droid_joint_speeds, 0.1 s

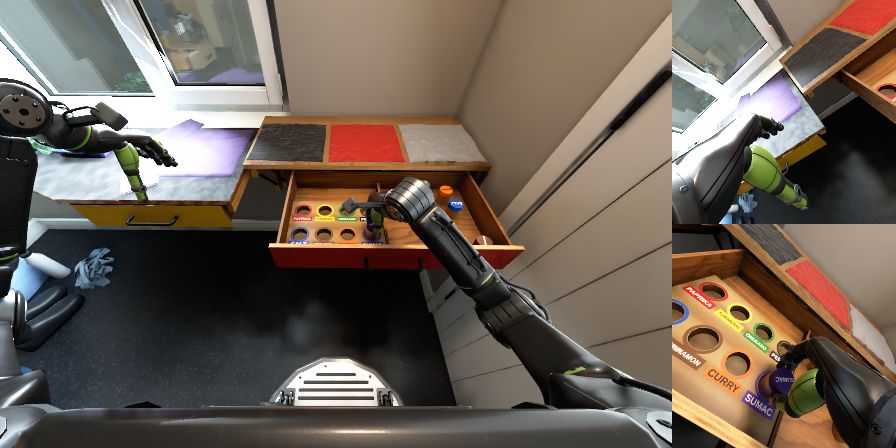R joints 37 22 -38 114 20 -98 41, 491 -102 71, 1 2 -100, 100 8 1, 33, tips 16 22 124, 24 69 125, 7 70 125, -10 43 56, -22 42 51. L joints 47 57 -10 108 60 -101 21, 480 383 239, 0 0 -100, -100 0 0, 96, tips 15 12 123, 21 -106 124, 4 -106 125, -13 -107 122, -28 -104 102. Torso joints 241. Base. Head 0 50. Camera 98 2 543, 64 0 -77, 0 -100 0

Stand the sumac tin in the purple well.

[-0.07, 0.02, -0.02, -0.02, -0.04, 0.09, 0.01, 0.81, 0.000, 0.000, 0.000, 0.000, 0.000, 0.000, 0.000, 0.000, 0.000, 0.000, 0.000, 0.000, 0.000, 0.000, 0.000, 0.00, 0.00, 0.00, 0.00, 0.00, 0.00, 0.00, 0.00, 0.000, 0.000, 0.000, 0.000, 0.000, 0.000, 0.000, 0.000, 0.000, 0.000, 0.000, 0.000, 0.000, 0.000, 0.000, 0.000, 0.000, 0.000, 0.00, 0.00, 0.00]
